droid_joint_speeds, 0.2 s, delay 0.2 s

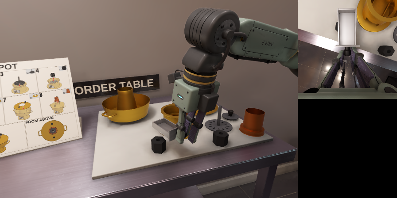R joints 37 114 -57 125 -64 99 82, 529 194 102, 21 6 -97, 25 -97 0, 18. Torso joints 576. Camera 208 378 333, 90 -26 -34, -30 -95 -5

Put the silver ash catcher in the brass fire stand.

[0.09, -0.01, -0.07, 0.13, -0.03, 0.03, 0.68, 1.00, -0.004]
